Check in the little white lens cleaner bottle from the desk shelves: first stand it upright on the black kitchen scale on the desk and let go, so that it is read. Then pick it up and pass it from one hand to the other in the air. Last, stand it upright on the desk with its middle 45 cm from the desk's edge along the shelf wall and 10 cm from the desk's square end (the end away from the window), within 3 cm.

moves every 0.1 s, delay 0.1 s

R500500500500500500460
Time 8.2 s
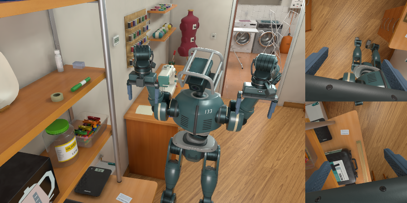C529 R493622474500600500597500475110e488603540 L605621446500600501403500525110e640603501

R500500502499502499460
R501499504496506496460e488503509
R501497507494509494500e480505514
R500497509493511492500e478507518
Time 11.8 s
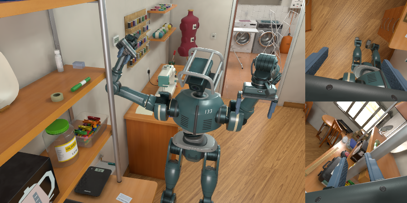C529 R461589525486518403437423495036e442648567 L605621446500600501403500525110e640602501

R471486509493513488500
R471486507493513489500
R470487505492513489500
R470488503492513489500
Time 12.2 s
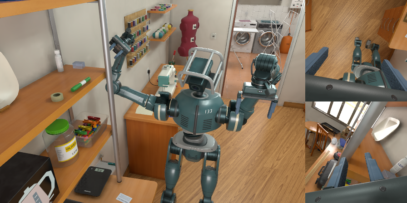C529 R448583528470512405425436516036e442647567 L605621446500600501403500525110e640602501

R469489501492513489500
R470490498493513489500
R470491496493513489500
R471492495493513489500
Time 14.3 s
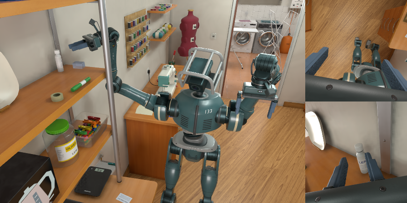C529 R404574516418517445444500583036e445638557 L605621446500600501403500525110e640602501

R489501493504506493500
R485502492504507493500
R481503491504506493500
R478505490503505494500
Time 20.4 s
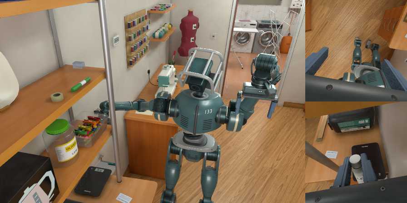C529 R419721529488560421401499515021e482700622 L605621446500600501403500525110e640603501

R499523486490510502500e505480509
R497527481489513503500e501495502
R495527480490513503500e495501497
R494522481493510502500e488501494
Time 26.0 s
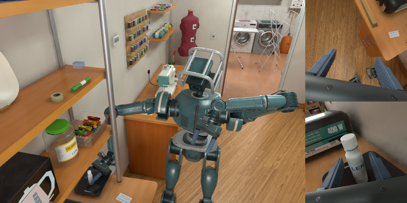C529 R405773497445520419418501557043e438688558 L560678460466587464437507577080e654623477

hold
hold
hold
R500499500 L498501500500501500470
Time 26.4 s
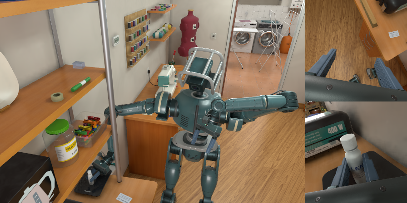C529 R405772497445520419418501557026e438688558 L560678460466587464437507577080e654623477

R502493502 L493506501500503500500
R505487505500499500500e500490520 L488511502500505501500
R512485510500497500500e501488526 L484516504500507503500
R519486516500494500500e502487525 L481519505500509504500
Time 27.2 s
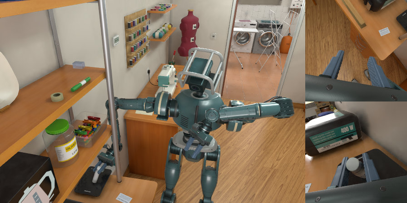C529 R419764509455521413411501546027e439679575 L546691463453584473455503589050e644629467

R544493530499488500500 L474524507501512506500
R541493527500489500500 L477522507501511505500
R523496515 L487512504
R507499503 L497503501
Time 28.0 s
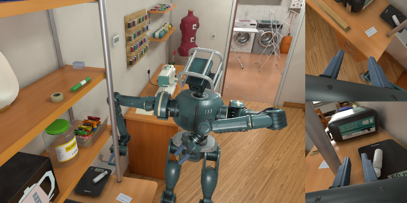C529 R437761522469522407405501532024e440676578 L535701466443580483471499596050e637636461

R489511497509509496500
R487513497510510495500e500495500 Le500500500
R486513497510510494500
R488514498510510494500
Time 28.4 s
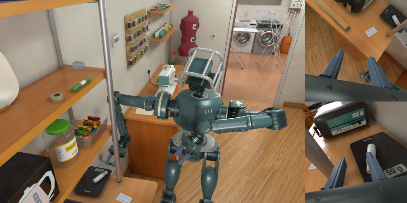C529 R432767520459536416411502545042e440674579 L535701466443580483471499596050e637636461

R488512497509510495500
R490512498509509496500
R491511498508508496500
R493509499507506496500
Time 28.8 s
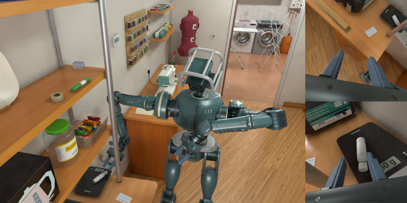C529 R427772519451550429418501557042e440674579 L535701466443580483471499596050e637636461

R496504499504504498500
hold
R500500500
hold
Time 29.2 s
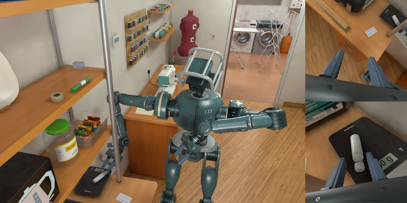C529 R425774519449554434421500561042e440674579 L535701466443580483471499596050e637636461

R500501500
R499506500
R499512499
R499516499
R499516499
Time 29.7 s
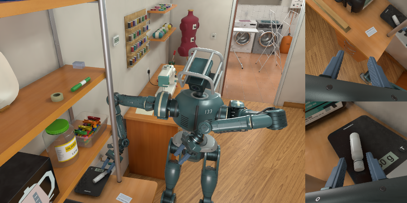C529 R425777519449554434421500561042e439677575 L535701466443580483471499596050e637636461

R499512500
R499508500
R500504500
hold
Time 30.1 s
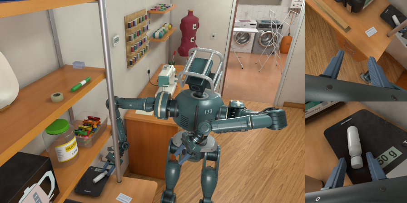C529 R425782518449554434421500561042e438681573 L535701466443580483471499596050e637636461

hold
R500500500500500500475
hold
hold
hold
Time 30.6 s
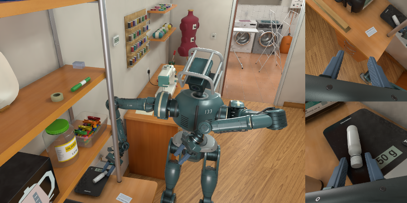C529 R425782519449554434421500561028e438681573 L535701466443580483471499596050e637636461

hold
hold
R500499500
R501493502501499499500
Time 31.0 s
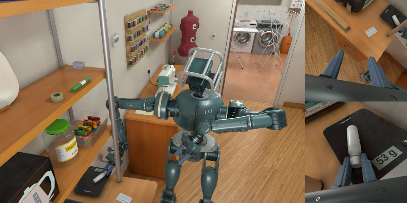C529 R425782519449554434421500561021e439681573 L535701466443580483471499596050e637636461

R502486504502498498500
R505481510503496497500
R508480514504494497500
R505487510
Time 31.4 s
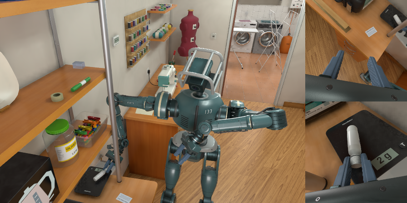C529 R426776522453559434418500558021e440671581 L535701466443580483471499596050e637636461

hold
R500500500
hold
R501498502501499500500
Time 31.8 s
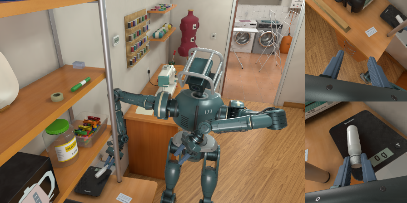C529 R427774523455560434417500556021e441670582 L535701466443580483471499596050e637636461

R507490512503494498500 L501500501498502501500
R513480524506490496500 L502501501496503501500
R517476531508487495500 L503501503494504502500
R518477532509486495500 L502501503493506503500
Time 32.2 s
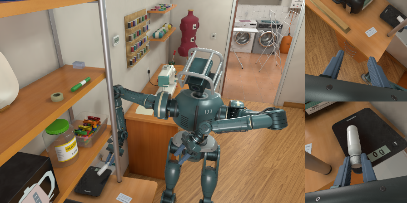C529 R431768530465566434412500547021e446657589 L536701466442579482474503596050e638636461

R518480531510485496500 L502502504491507503500
R517481529510485497500 L502503504490508504500
R517482525510485497500 L501504506490509504500
R517484521510485497500 L500505506491510504500
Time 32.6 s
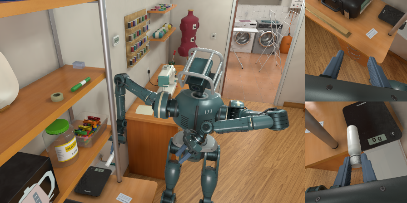C529 R438759544483577439404500526021e454641592 L536702468435573478484515598050e640637461

R516487514510485498500 L498506507491510505500
R516489509510485498500 L496507508491510505500
R515492501510486499500 L493509509493511505500
R514495495510486500500 L491511510494512505500
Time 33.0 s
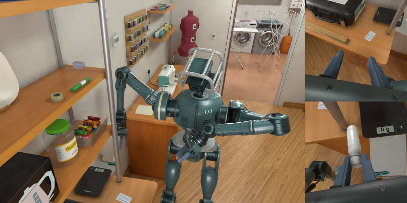C529 R445753550498586450400500504021e456630583 L535705471427565479498528596050e641644458

R514499490510486500500 L487513511495513506500
R515503488510486501500 L484516513497513506500
R516506487511486502500 L480519514499513505500
R517508487511486502500 L475522515501513505500
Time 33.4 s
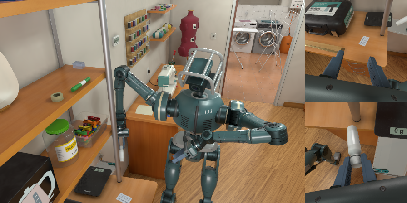C529 R452753545506593465401500483021e455628574 L529712476419558491514535593050e637656453

R519510487510486502500 L472524515503513504500
R520510486510486503500 L471524515504513503500e475531494
R523507481511487504500 L470525516504512503500e472529496
R526503475510489504500 L471525515503511503500
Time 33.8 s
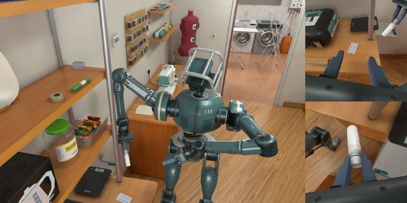C529 R460757539507598482407500462021e450632569 L516722483416554510531532590050e625669450

R527496468508493504500e487518486 L471526514502511503500
R525489462506498503500e487518486 L471526514502511502500
R523483459503502502500e489519490 L473526513500511502500
R519479459501505500500 L475525512498510503500
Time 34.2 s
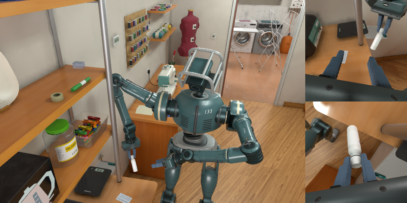C529 R472755525503600495411500455021e445640564 L503734489417550526545530584050e610675451

R515478462499508500500 L478523511497509503500
R511480467498508500500 L483519509496507503500
R508484474498507499500 L488513506495505502500
R506487479499506499500 L492509504496504502500
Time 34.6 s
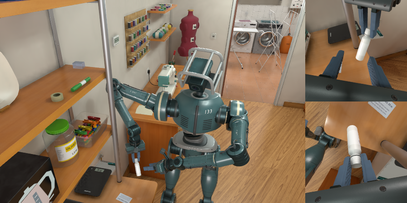C529 R479746510502600494406500465021e441647562 L494744493419548534554537576050e600681454

R503493488 L497505502498502501500
hold
R501499500499500500500
hold
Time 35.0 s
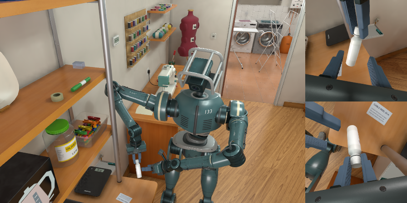C529 R480744505503600493405500469021e441648560 L493745494420548535555540573050e599682455

R500500500
hold
hold
L489507502
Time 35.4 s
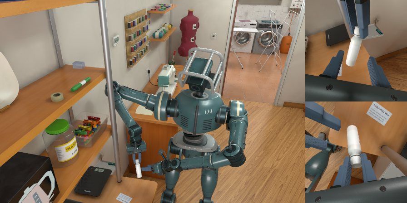C529 R480743505503600493405500469021e441648561 L493745494419548535555540573050e599682455

L479515505
L475517508
L475516509
L480512508
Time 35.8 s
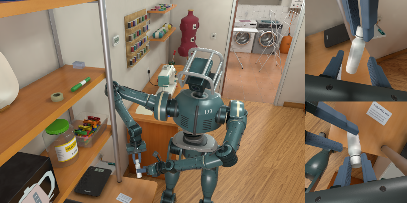C529 R480743505503600493405500469021e441648561 L482752497420548535555540573050e589688460

L486509506
L492505503
hold
hold
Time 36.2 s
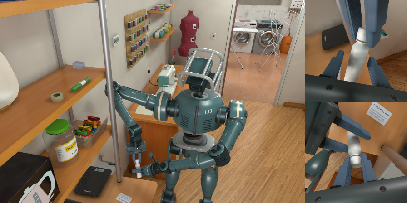C529 R480743505503600493405500469021e441648561 L478754498420548535555540573050e585690463

L500500500500500500473
L500500500
hold
hold
hold
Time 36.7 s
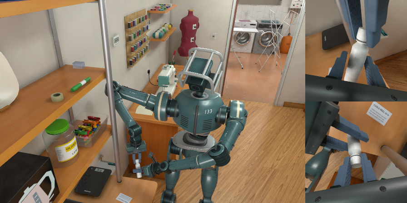C529 R480743505503600493405500469021e441648561 L478754498420548535555540573028e585690463

hold
hold
hold
R500500500500500500524
hold
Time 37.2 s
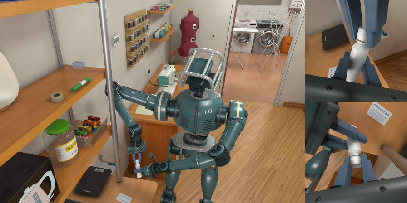C529 R480743505503600493405500469026e441648561 L478754498420548535555540573026e585690463

hold
hold
hold
hold
R499497502 L501501499502499501500
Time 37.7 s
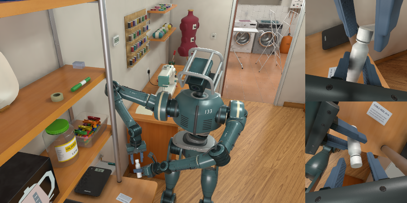C529 R480743505503600493405500469045e441648561 L478754498420548535555540573026e585690463

R498490507 L502504496505498502500
R497483509 L504508493508497503500
R496478508 L505510490510497504500
R496479503 L506512488512496505500
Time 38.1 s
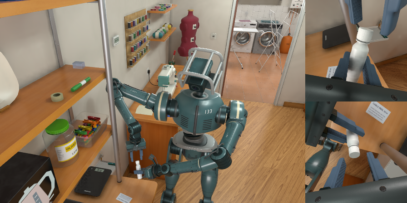C529 R479738508503600493405500469045e444642567 L480757497417542536552535578026e590698462

R497484497 L507514487514496506500
R499490495 L508515486516495506500
L509517485517494506500
R500499499 L509516485517495507500e508525511
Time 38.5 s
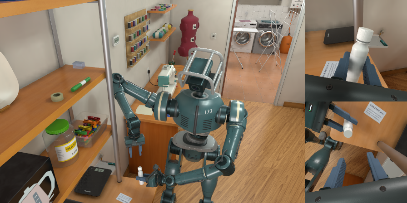C529 R478732507503600493405500469045e446639569 L483763491411526538544520588026e597712466

L508515486516495507500
L506515488513495505500
L506519489511496504500
L504521493508498503500
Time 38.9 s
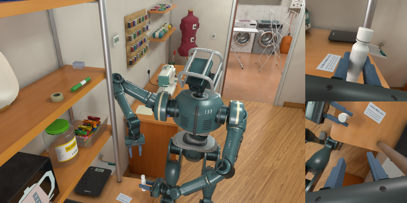C529 R478732507503600493405500469045e446639569 L486770485407509535536504593026e597721472

L502522497
L500518500501500500500
L500513500
L500507500
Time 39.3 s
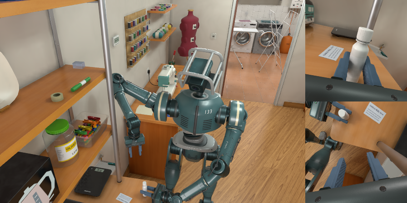C529 R478732507503600493405500469045e446639569 L487778484406505535535500594026e593726478

hold
hold
hold
hold
L501505500500500499524
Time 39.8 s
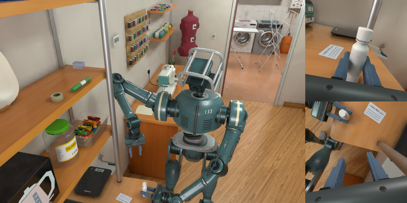C529 R478732507503600493405500469045e446639569 L487779484406504535535500594026e592726479

hold
hold
hold
hold
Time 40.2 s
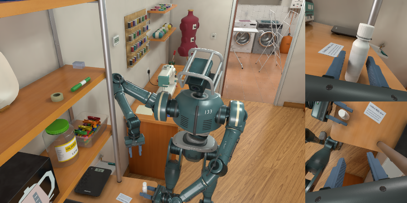C529 R478732507503600493405500469045e446639569 L487780484406505535535500594050e592726479

hold
L505499498500499500510
L514498494
L524496490499500500500
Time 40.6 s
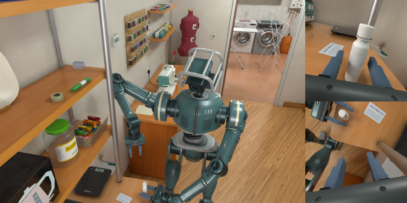C529 R478732507503600493405500469045e446639569 L489780483406505534534500594060e596726477

L532493487
L536490486
L539488485
L537487486
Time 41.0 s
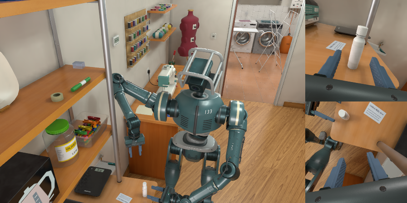C529 R478732507503600493405500469045e446639569 L503776478406506534534500594060e612722467

L531489487
L521492492
L510496497
hold
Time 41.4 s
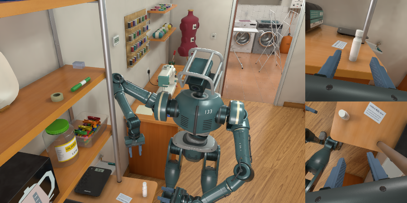C529 R478732507503600493405500469045e446639569 L515772474406506534534500594060e622718463

hold
hold
hold
L500500500
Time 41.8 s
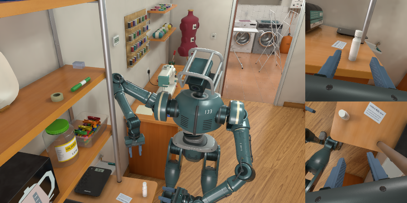C529 R478732507503600493405500469045e446639569 L515772474406506534534500594060e621718463

hold
hold
hold
hold
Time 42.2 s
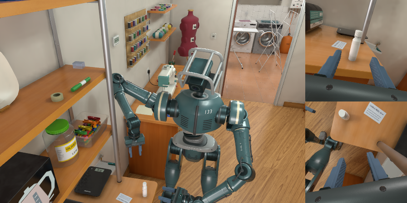C529 R478732507503600493405500469045e446639569 L515772474406505534534500594060e621718463

done
